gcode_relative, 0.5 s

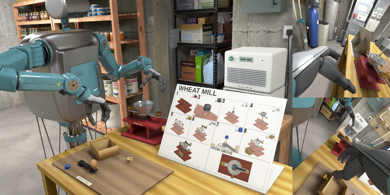R 323 -194 129, 1 3 -100, 38 92 3, 36, tips 15 21 125, 24 72 125, 7 73 126. L 388 215 167, 4 -82 -57, -99 -12 9, 96, tips 15 12 123, 21 -106 124, 4 -106 125. Base. Camera 1002 -1079 550, -43 85 -29, 90 43 -7

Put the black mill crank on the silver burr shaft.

T1 G91 G1 X6.0 Y-106.6 Z-41.8 A0.6 B-0.3 C2.6 S36.2
